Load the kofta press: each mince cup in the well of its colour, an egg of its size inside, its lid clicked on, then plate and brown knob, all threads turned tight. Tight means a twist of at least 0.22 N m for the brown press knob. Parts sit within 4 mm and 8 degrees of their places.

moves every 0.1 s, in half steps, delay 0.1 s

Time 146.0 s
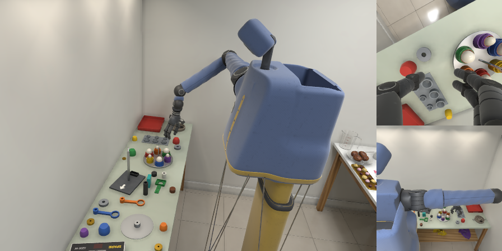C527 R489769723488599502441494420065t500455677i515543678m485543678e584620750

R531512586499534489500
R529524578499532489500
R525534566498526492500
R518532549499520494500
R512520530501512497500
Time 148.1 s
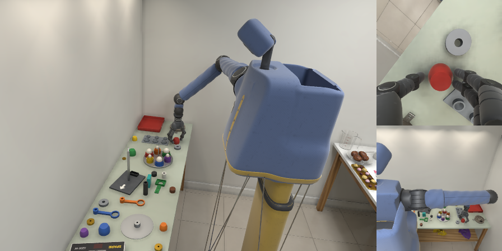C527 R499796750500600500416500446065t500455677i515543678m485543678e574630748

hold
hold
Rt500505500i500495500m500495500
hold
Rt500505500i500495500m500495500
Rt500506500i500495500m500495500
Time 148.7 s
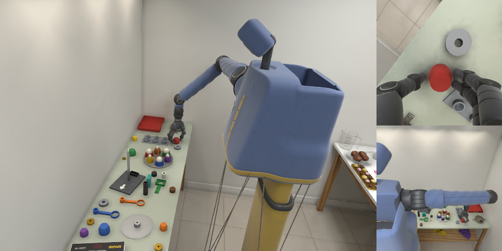C527 R498797750500600500416500446058t500459677i515539678m485539678e574630748

Rt500506500i500495500m500495500
Rt500506500i500495500m500495500
Rt500505499i500497500m500496499
Rt500514496i500490498m500489497
Rt500523492i500483495m500482495
Rt500526491i500480494m500480494
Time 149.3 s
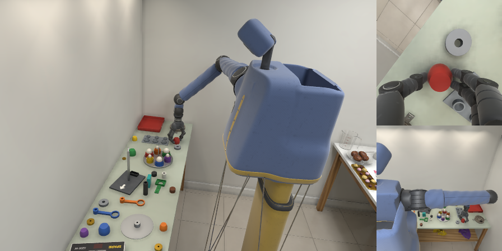C527 R498797750500600500416500446048t500465677i515536678m485535678e574630748

R501484497t500526491i500479494m500479494
R501464497i500480495
R499440494500502500500
R495416487
R484408475500506500500
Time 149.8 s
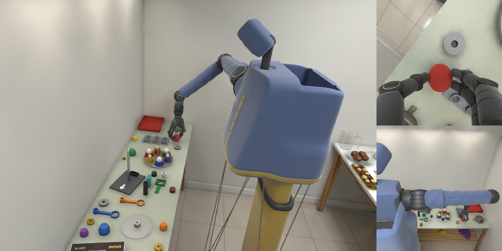C527 R498788749500600500415500447047t500465676i515535678m485535678e577627749

R471414459500510500500
R459428445499512498500
R449446432499514498500
R444466426499516498500
R439482422500516500500
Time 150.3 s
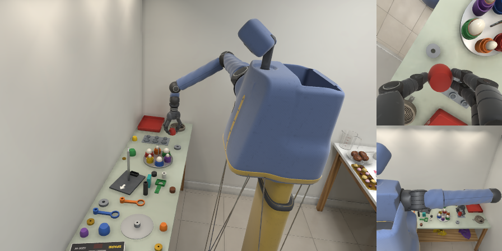C527 R488769736500600501410500456047t500465676i515535678m485535678e579622749

R440490419500518500500e434528493
R441492421500518500500
R433488411500520500500
R436490412499518498500
R440492419500516500500
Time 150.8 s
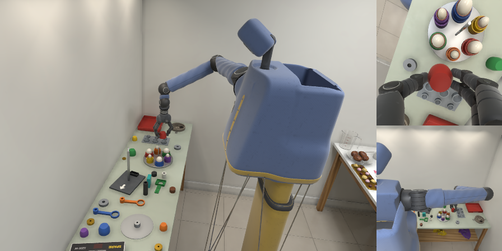C527 R470766715500600501404500472047t500465676i515535678m485535678e563630747

R440492419500518500500
R441492418500518500500
R440492419500516500500e424526473
R449508432500514500500e434524475
R468534454500510500500e452526479
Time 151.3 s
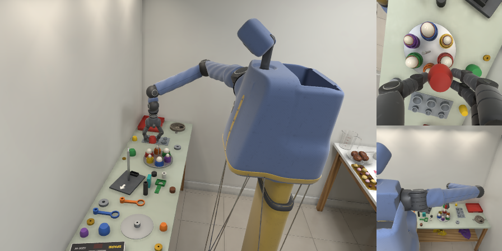C527 R453765693500600500401500488047t500466676i515535678m485535678e543638741

R487544477
R496530493499502503500
R502514499
R504502500
hold
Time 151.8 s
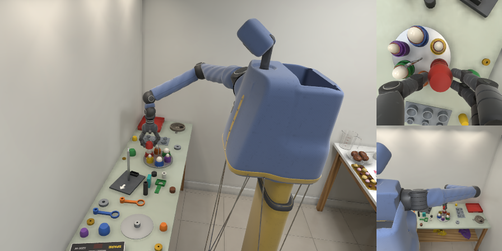C527 R450774689500600500400500492047t500466676i515535678m485535678e536643737

hold
hold
hold
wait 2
R503508501
R502522504
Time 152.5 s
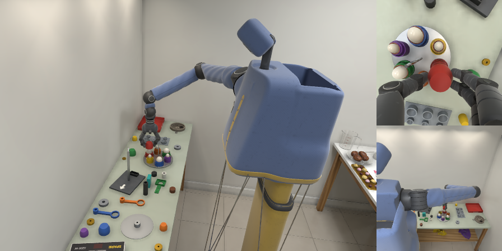C527 R450774689500600500400500492047t500466676i515535678m485535678e536643738

R502534504
R501540502
R502534499
R503520496
R502510499
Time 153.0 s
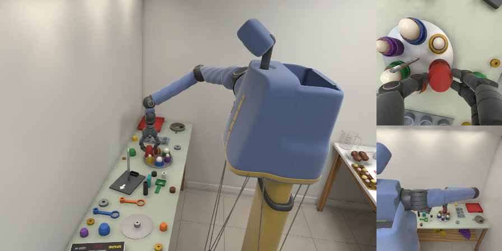C527 R450784690500600500400500492047t500466676i515535678m485535678e535647736

R504508498
R504504498
hold
hold
hold
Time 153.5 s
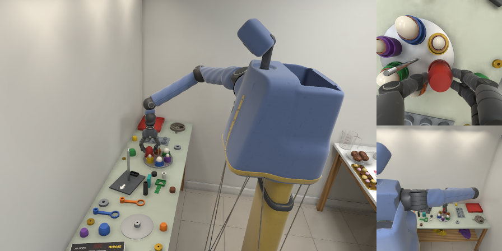C527 R450786690500600500400500492047t500466676i515535678m485535678e534648736

R502506499
R502514499
R502518499
R502522499
R502522499
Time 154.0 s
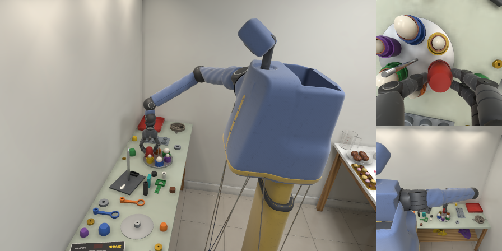C527 R450787690499600500400499492047t500465676i515534677m485534677e534649735

hold
R502510499
R504502498
R504500498
hold
hold
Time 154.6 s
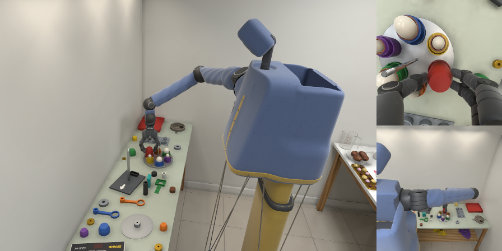C527 R450787690500600500400500492047t500465676i515534677m485534677e534649736

R503494496
hold
hold
hold
R502498499t500516496i500488497m500488497
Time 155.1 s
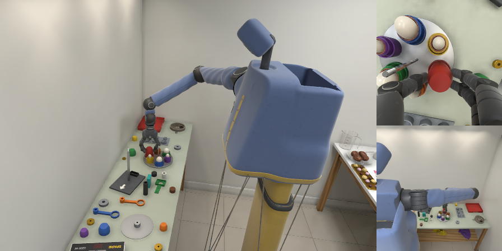C527 R450786690500600500400500492047t500465676i515535677m485534677e534649736

R502500499t500503500i500498500m500498500
R502502499t500499500i500501500m500501500
Rt500498500i500503500m500502500
Rt500497500i500504500m500503500
Rt500494500i500506500m500506500
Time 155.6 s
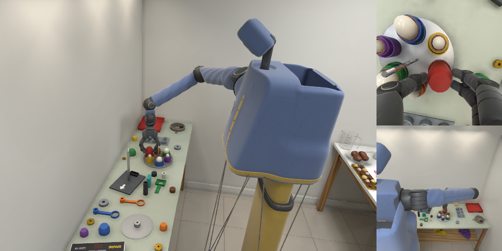C527 R450787690500600500400500492052t500462676i515537678m485536678e534649736

Rt500493500i500506500m500507500
Rt500495500i500504500m500505500
hold
hold
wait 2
R502490499
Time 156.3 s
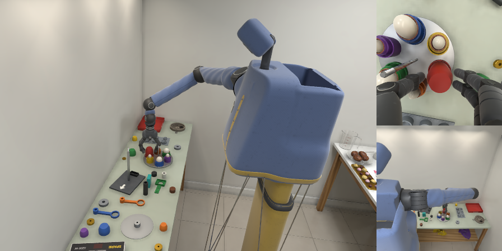C527 R450787690500600500400500492065t500455676i515543678m485543678e534649735

R504470498
R505444493
R509416484500498500500
R516406471500494500500
R525412454501490497500
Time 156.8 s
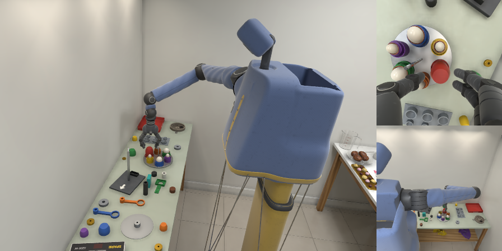C527 R451773688499600500400499490065t500455676i515543678m485543678e537645738

R533434436501486497500
R537466418501484497500e486498496
R538490404499482498500e473508488
R534502399499480498500e465518483
R529502395499480498500e458524477
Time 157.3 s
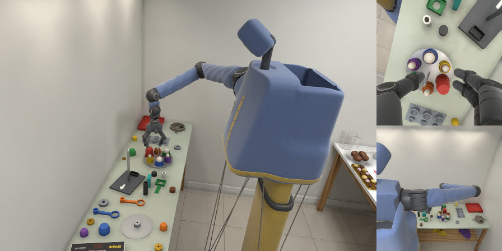C527 R460762667499600500403500476065t500455676i515543678m485543678e536642738

R523504396500480500500e447524470
R517504393500480500500e433510466
R508502393499480498500e420500457
R500500393499480498500e411492451
R492502395500480500500e405482443
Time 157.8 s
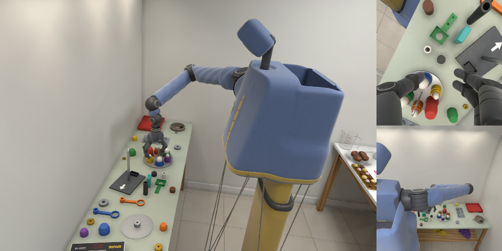C527 R464764639500600500409500458065t500455676i515543678m485543678e518645728

R486502396500480500500e405486436
R479502395499480498500e407488430
R475502397499480498500e410490424
R470500400500480500500e420498425
R467502402500480500500e428506423
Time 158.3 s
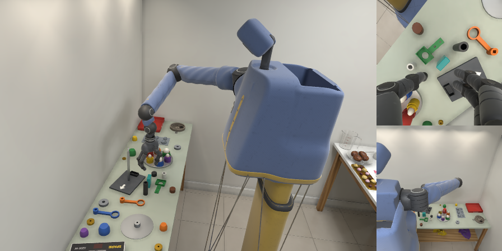C527 R459765610500600500419501441065t500455676i515543678m485543678e490642708

R462502402500482500500e425488418
R458500402498482501500e429482411
R454500404498480501500e439494415
R455502406500480500500e447504415
R454502409501480502500e451504415
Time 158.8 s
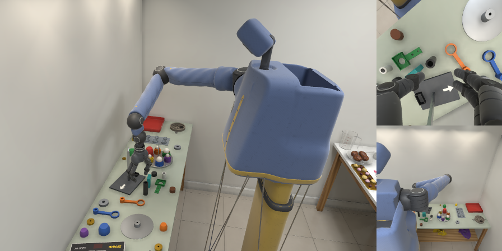C527 R447767584501600500432501427065t500455676i515543678m485543678e469640683

R453500410499480503500
R452502408498480501500
R453502405500480500500
R453502407501482502500e466502409
R454500407499482503500e471500409
